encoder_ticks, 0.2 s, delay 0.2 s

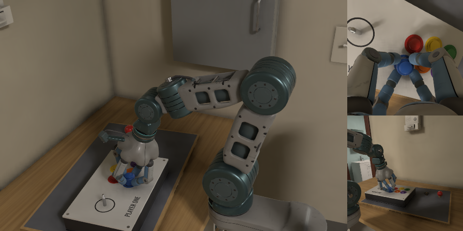R joints 3 2 -23 141 0 42 104, 516 -36 95, 35 -3 -94, -32 -94 -9, 29, tips 0 -24 157, 23 0 157, 0 24 157, -23 0 157. Torso joints 534. Base. Camera 77 755 821, 30 -80 -51, -94 -33 -4
2084,2074,1784,3650,2046,2523,3234,29,0,-24,157,23,0,157,0,24,157,-23,0,157,534,0,0,2048

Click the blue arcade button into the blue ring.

2084,2075,1786,3659,2046,2513,3234,14,0,-19,155,17,0,154,1,16,154,-18,0,154,534,0,0,2048
